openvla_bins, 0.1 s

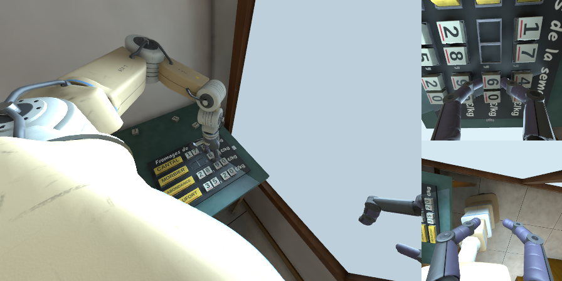R 317 168 253, 0 61 79, 64 61 -47, 40, tips 0 -29 146, 0 28 147. L 1 66 639, 1 62 79, -53 -67 53, 29, tips 0 23 145, 0 -23 146. Base. Head 40 52. Camera 1437, 0 -61 -79

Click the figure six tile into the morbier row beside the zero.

128 128 128 128 128 128 81 128 128 128 128 128 128 128 124 124 128 128 128 74 128 130 128 128 126 128 128 128 128 128 128
